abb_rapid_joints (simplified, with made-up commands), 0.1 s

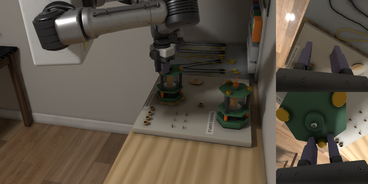R joints 99 5 -116 112 89 -63 63, 364 53 186, 0 0 -100, 67 -74 0, 25. L joints 67 69 -86 116 75 -79 -34, 424 352 154, 0 0 -100, 99 12 0, 42. Torso joints 533. Base. Camera 339 -1117 728, -6 87 -48, 100 4 -6
T_ROB_R: MoveAbsJ [98.9,4.5,-115.8,112.0,89.3,-63.5,63.3], v10, fine, tool0;
T_ROB_R: g_MoveTo 25.0;
T_ROB_L: MoveAbsJ [67.2,68.6,-85.7,116.4,75.1,-78.8,-34.3], v10, fine, tool0;
T_ROB_L: g_MoveTo 42.2;
Set_torso [532.5];
Set_base [0.0,0.0,0.0];

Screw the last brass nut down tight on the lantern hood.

T_ROB_R: MoveAbsJ [98.7,4.5,-115.7,112.0,89.0,-63.7,34.4], v10, fine, tool0;
T_ROB_L: MoveAbsJ [67.2,68.6,-85.7,116.4,75.0,-78.7,-34.3], v10, fine, tool0;
Set_base [0.0,-0.1,0.0];
